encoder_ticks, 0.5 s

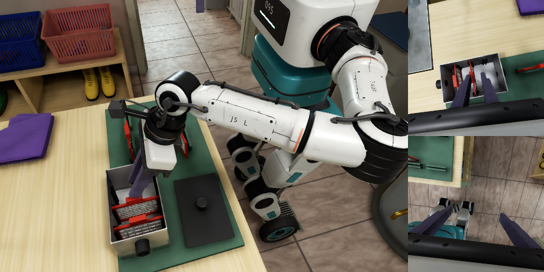R joints -10 135 44 121 -39 87 -128, 300 -221 274, 0 0 -100, 0 -100 0, 128. L joints 107 61 -102 100 83 -72 38, 569 334 134, 43 0 -90, -3 -100 -1, 26. Torso joints 347. Base. Camera 513 690 669, -17 -64 -75, -97 26 1
1930,3586,2549,3427,1608,3033,593,128,3267,2745,888,3184,2988,1231,2484,26,347,0,0,2048

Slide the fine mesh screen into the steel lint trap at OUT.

1930,3586,2550,3426,1608,3033,593,128,3273,2775,912,3275,3112,1264,2194,35,347,0,0,2048
